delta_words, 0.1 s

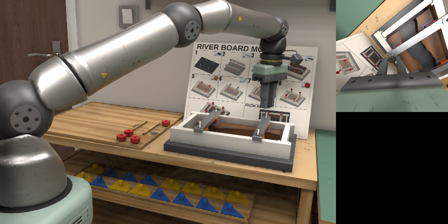R 309 252 1021, 0 100 0, -79 0 -62, 23. Base. Camera 375, 0 27 96, 100 -2 0

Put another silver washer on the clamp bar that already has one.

R right 1 down 5 close 10 B500500500
